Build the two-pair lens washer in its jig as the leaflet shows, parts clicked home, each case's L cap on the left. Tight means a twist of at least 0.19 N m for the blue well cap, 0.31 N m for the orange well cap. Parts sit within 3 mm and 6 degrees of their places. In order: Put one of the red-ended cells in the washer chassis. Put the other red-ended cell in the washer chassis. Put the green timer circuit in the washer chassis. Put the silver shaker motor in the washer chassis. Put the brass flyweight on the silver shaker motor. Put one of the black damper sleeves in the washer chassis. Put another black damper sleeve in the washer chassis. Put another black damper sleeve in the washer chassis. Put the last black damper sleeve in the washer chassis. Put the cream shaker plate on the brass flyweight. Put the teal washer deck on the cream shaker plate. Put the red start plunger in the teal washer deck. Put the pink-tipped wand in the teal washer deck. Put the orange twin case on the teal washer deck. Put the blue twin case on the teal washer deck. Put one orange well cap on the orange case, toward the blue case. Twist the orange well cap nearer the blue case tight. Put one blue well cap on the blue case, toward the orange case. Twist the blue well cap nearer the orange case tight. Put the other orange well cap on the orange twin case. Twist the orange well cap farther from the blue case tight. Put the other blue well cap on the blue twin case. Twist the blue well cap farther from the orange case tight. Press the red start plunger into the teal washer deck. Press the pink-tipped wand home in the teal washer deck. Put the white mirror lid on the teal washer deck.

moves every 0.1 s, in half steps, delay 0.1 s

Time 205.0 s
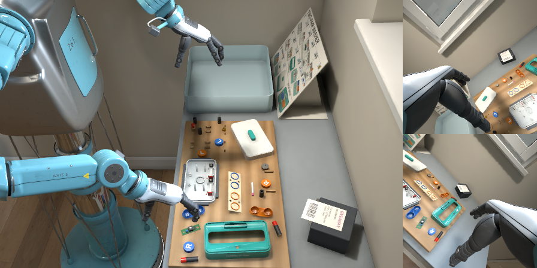C543 R474699394500600500600500504096t515488623i521606624m504606625e387624367 L493656494500600500400500496096t515512623i521394624m504394625e458617565

hold
B501495497
B505483491
B508468483
B510457477
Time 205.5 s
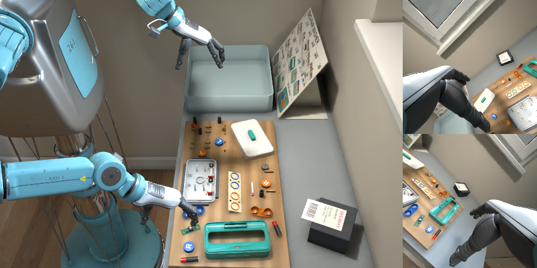C543 R473699386500600499600500501096t515488623i521606624m504606625e386624359 L495656485500600499400500498096t515512623i521394624m504394625e462617556

B511455476
B510463480
B506477488
hold
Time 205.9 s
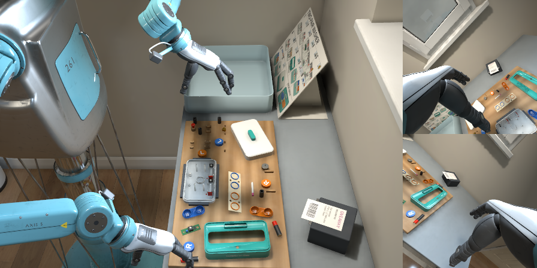C543 R471700362500600501600500495096t515488623i521606624m504606625e382624343 L499657459500600501400500505096t515512623i521394624m504394625e470617534

hold
hold
hold
hold
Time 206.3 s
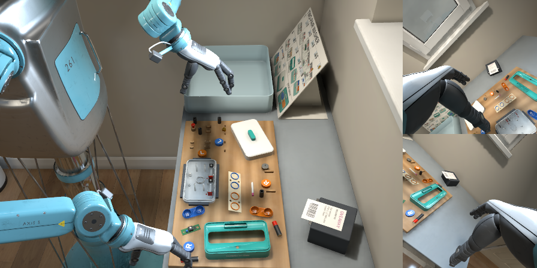C543 R471699364500600500600500496096t515488623i521606624m504606625e382624343 L498656461500600500400500504096t515512623i521394624m504394625e470617535

hold
hold
hold
hold
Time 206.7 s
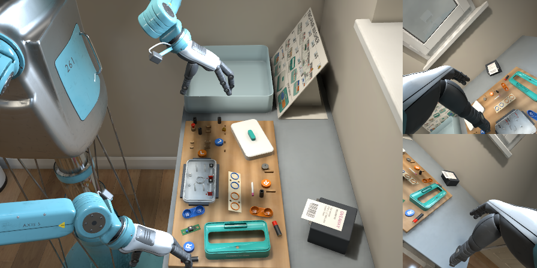C543 R471699363500600500600500495096t515488623i521606624m504606625e382624343 L498656461500600500400500504096t515512623i521394624m504394625e470617535

Ri501500500
Ri502500500m501500500
Ri502500500m502500500
Rm502500500
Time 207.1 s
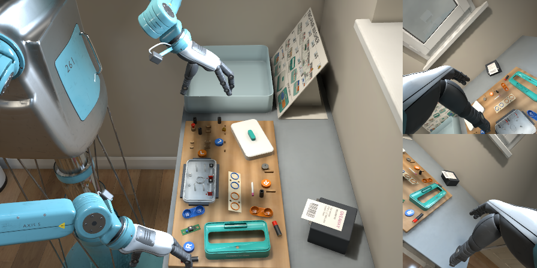C543 R471699363500600500600500495096t515488623i523605624m505606625e382624343 L498656461500600500400500504096t515512623i521394624m504394625e470617535

hold
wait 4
R499500503
R502502506503498501500
R503502512503496501500e506506501
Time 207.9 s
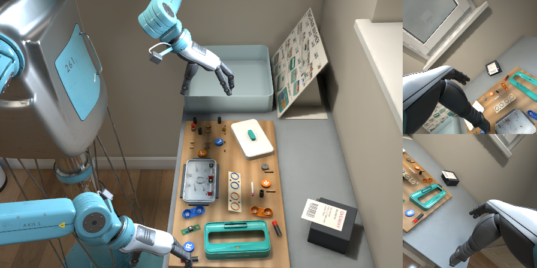C543 R471699364500600501600500496096t515488623i523606624m506606625e382624343 L498656461500600500400500504096t515512623i521394624m504394625e470617535

R504502517504494502500e504510502
R503504522506494501500e504510502
R505502526507492500500e508508502
R507502532508490502500e513508501
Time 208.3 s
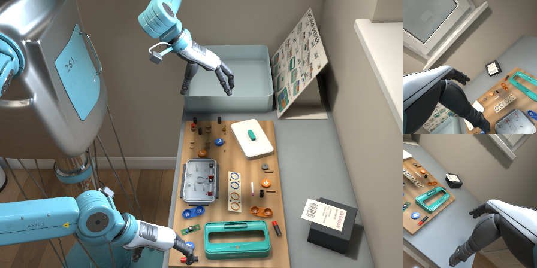C543 R472700368499600504600501501096t515488623i523606624m506606625e383626343 L498656461500600500400500504096t515512623i521394624m504394625e470617535

R509502535508488502500e516510502
R509500539510486501500
R510500544511484502500
R512498547511484502500e521512503
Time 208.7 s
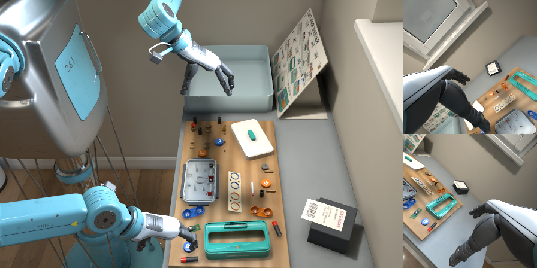C543 R473700377497599511599502511096t515488623i523606624m506606625e387629344 L498656461500600500400500504096t515512623i521394624m504394625e470617535

R513494552512482499500e526508502
R513490556512480499500e526506502
R514490558512478499500e528508503
R514486558512476497500e531506503
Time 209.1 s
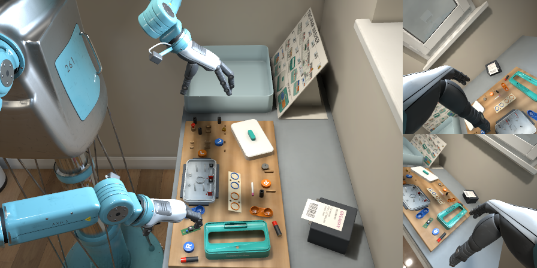C543 R476698389495598519597500526096t515488623i523606624m506606625e393631345 L498656461500600500400500504096t515512623i521394624m504394625e470617535

R514484558512476497500e533500502
R514480558509476496500e534500504
R514476558509474496500e537498504
R512474557509472496500e538494503
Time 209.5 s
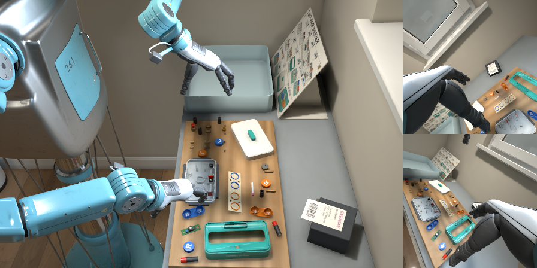C543 R479694402493597525590495543096t515488623i523606624m506606625e400631346 L498656461500600500400500504096t515512623i521394624m504394625e470617535

R511472553508474494500e538490503
R511470548507474493500e537488504
R510470544507474493500e537484504
R509470539506476494500e537480504
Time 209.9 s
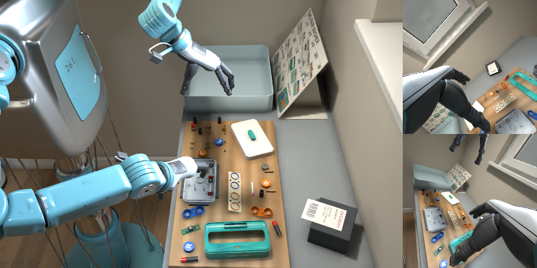C543 R482688413492596528579488560096t515488623i523606624m506606625e408628346 L498656461500600500400500504096t515512623i521394624m504394625e470617535

R509468535504476492500e534478504
R508468531502478492500e534472504
R509470525502480492500e531470503
R508470519502480492500e527472504
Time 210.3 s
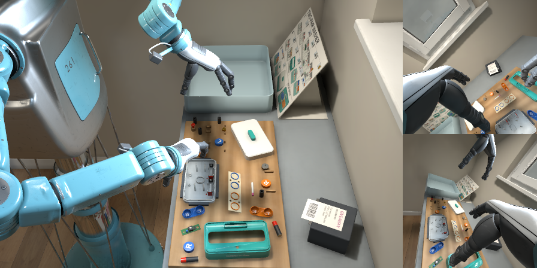C543 R483681420493596529567483572096t515488623i523606624m506606625e415623347 L498656461500600500400500504096t515512623i521394624m504394625e470617535

R507470514500482493500e524468503
R507470510500484493500e521466503
R507472507500486493500e518466502
R508474504498488494500e517468503
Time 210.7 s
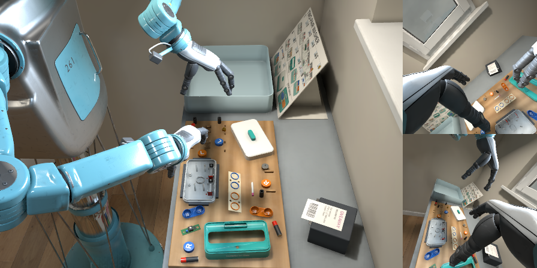C543 R485675422495596528557479580096t515488623i523606624m506606625e420616348 L498657461500600500400500504096t515512623i521394624m504394625e470617535

R508476502498490494500e511472502
R508478497498492494500e508472502
R507480496498494494500e506474501
R507480496498494494500e506472501
